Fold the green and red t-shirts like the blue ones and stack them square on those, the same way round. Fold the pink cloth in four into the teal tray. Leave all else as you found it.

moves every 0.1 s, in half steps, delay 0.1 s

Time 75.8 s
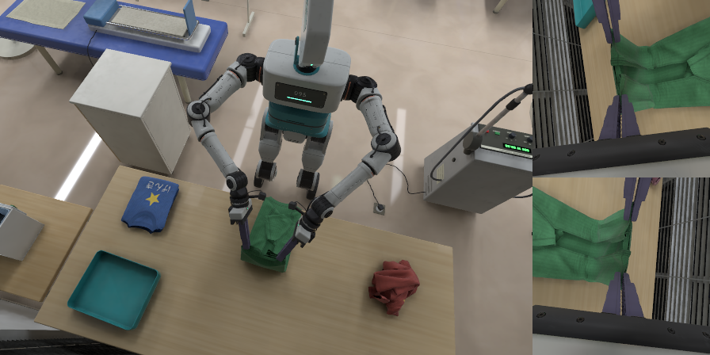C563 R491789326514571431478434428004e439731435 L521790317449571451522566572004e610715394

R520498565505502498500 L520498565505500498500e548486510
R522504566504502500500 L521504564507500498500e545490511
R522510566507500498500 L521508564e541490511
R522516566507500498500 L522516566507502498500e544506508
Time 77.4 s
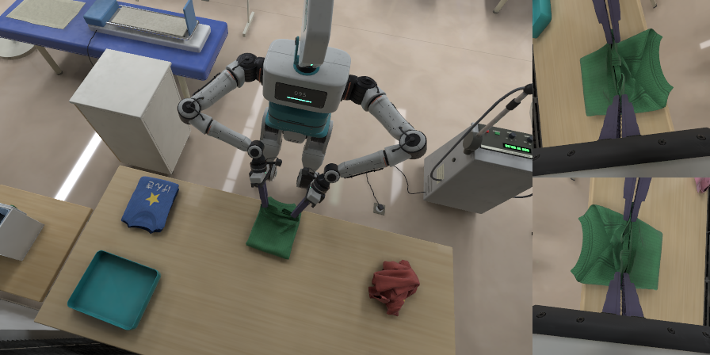C563 R508816376517580443473448419004e430741443 L538816366452580465527552581004e636725400

R507540522 L507542520
R505532515503500499500 L504532512503500499500
R503522508 L503520508
R501510503 L501510503
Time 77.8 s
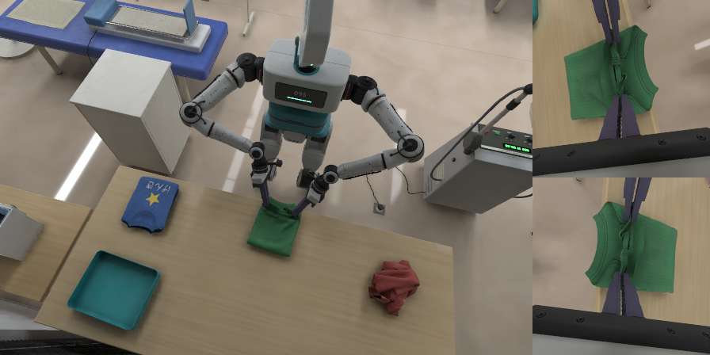C563 R509823380517581444472450418004e430746444 L539823370452581466528550582004e636730400

hold
hold
hold
R500500504507500498500 L502500505508500497500
R503500510515500495500 L505500510515500495500e491478496
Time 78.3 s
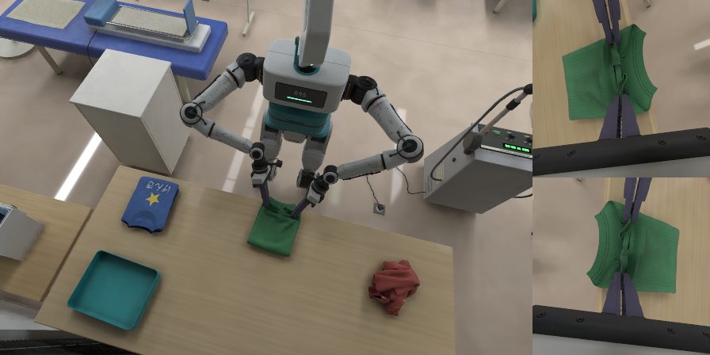C563 R509824380518582445472450418004e430745444 L539823370453582467528549582004e635729399

R504500512524500492500 L506500513523500492500e489476496
R504502512529500492510 L506502513530500490510e483482494
R505502510531500491509 L503502510532500489509
R503504510532500489516 L501506509532500489516
